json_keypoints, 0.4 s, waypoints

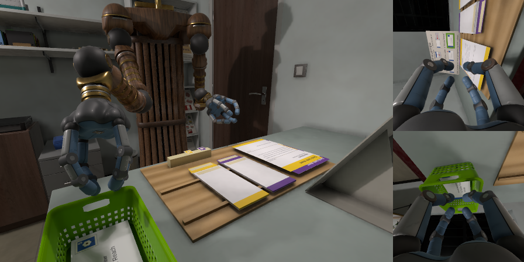R 927 -326 133, 54 0 -84, 60 70 38, 35, tips 0 -27 179, 27 0 179, 0 27 178, -27 0 178. L 535 215 153, 94 17 -31, -9 -74 -67, 38, tips 0 29 179, 29 0 179, 0 -29 179, -28 0 179. Base. Camera 1309 -275 330, -90 35 -26, 37 93 -2
{"right": {"points": [861.8, -325.5, 234.2, 910.7, -345.0, 122.9, 943.3, -306.6, 143.9], "thumb": [0.0, -27.2, 178.9], "index": [27.1, -0.3, 178.7], "middle": [-0.2, 27.1, 178.3], "ring": [-27.2, 0.4, 178.4]}, "left": {"points": [423.1, 195.0, 190.5, 532.8, 193.9, 133.9, 537.9, 236.7, 172.5], "thumb": [0.0, 28.8, 179.0], "index": [28.8, 0.2, 178.7], "middle": [0.1, -28.6, 178.7], "ring": [-28.3, 0.0, 178.6]}, "base": [0.0, 0.0, 0.000]}

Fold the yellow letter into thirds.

{"right": {"points": [859.1, -322.5, 240.9, 908.2, -341.9, 129.7, 940.9, -303.6, 150.9], "thumb": [0.0, -26.7, 178.9], "index": [26.9, -0.2, 178.6], "middle": [-0.1, 27.8, 178.6]}, "left": {"points": [422.9, 195.2, 189.3, 532.6, 194.1, 132.7, 537.7, 237.0, 171.4], "thumb": [0.0, 28.7, 179.0], "index": [28.4, 0.2, 179.4], "middle": [0.1, -29.2, 178.3], "ring": [-28.3, 0.0, 178.9]}}
